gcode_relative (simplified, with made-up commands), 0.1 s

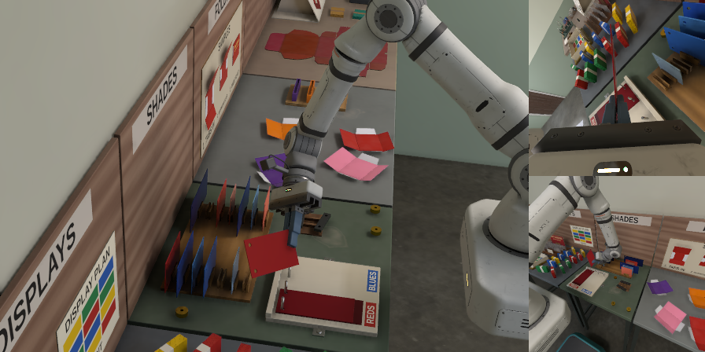R 523 35 124, -2 80 -59, 74 -39 -55, 2. Base. Camera 413 1366 1067, 11 -85 -51, -99 -16 5

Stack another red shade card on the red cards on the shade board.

G91 G1 X-9.7 Y4.6 Z-1.1 A1.7 B2.9 C-2.4 S0.0
